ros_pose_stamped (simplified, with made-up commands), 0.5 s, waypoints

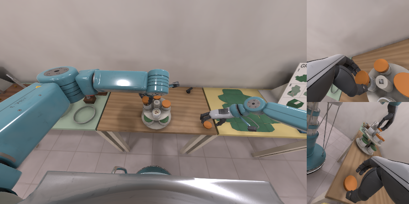R 409 -319 819, -1 0 -100, 26 97 0, 63, tips 15 8 124, 21 85 125, 4 86 125. L 462 50 963, 1 1 -100, -79 -61 -1, 39, tips 15 -19 124, 21 -74 125, 4 -72 125. Base. Head 2 53. Camera 136 2 1372, 60 2 -80, 4 -100 0
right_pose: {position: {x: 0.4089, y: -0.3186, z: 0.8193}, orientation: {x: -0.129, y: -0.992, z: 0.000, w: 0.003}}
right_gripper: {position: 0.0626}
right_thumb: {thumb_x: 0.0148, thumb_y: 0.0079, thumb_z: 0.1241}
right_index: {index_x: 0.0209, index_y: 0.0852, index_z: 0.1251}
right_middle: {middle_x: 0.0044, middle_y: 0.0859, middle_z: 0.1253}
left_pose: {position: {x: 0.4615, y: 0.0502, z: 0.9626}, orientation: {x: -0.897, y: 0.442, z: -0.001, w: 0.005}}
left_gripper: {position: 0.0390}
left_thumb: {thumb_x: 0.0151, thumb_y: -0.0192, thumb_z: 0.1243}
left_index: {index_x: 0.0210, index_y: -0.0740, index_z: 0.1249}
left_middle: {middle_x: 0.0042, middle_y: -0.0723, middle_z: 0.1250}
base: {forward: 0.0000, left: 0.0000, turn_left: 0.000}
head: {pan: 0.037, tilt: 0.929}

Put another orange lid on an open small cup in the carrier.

right_pose: {position: {x: 0.4092, y: -0.3185, z: 0.8197}, orientation: {x: -0.129, y: -0.992, z: 0.000, w: 0.003}}
right_gripper: {position: 0.0630}
right_thumb: {thumb_x: 0.0148, thumb_y: 0.0076, thumb_z: 0.1243}
right_index: {index_x: 0.0210, index_y: 0.0855, index_z: 0.1254}
right_middle: {middle_x: 0.0045, middle_y: 0.0858, middle_z: 0.1253}
left_pose: {position: {x: 0.4605, y: 0.0493, z: 0.9502}, orientation: {x: -0.897, y: 0.442, z: 0.001, w: 0.003}}
left_gripper: {position: 0.0244}
left_thumb: {thumb_x: 0.0192, thumb_y: -0.0606, thumb_z: 0.1081}
left_index: {index_x: 0.0200, index_y: -0.0454, index_z: 0.1158}
left_middle: {middle_x: 0.0048, middle_y: -0.0567, middle_z: 0.1199}
